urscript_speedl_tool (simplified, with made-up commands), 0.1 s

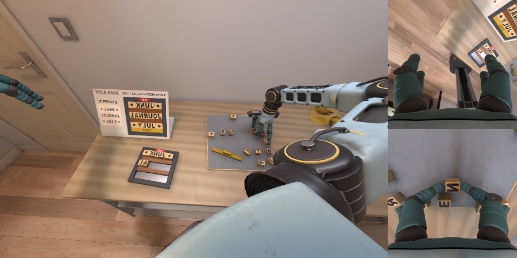R 336 567 468, 0 100 0, -1 0 100, 32, tips 19 -24 131, 19 24 131, -19 94 114, -19 -94 114. L -438 220 235, 0 100 0, 81 0 59, 112, tips 19 66 131, 19 -66 131, -19 -66 131, -19 66 131. Base. Head -36 50. Camera 601, 0 77 64, 100 0 0

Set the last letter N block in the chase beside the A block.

right: speedl(in_tool([0.000, 0.000, 0.000, 0.00, 0.00, 0.00]), a=5)
right: rq_move(190)
right: set_thumb([0.000, 0.036, -0.001])
right: set_index([0.000, -0.035, 0.004])
right: set_middle([0.000, 0.000, 0.000])
right: set_ring([0.000, 0.000, 0.000])
left: speedl(in_tool([0.000, 0.000, 0.000, 0.00, 0.00, 0.00]), a=5)
left: rq_move(0)
left: set_thumb([0.000, 0.000, 0.000])
left: set_index([0.000, 0.000, 0.000])
left: set_middle([0.000, 0.000, 0.000])
left: set_ring([0.000, 0.000, 0.000])
set_base([0.000, 0.000, 0.00])
set_head([0.00, 0.00])
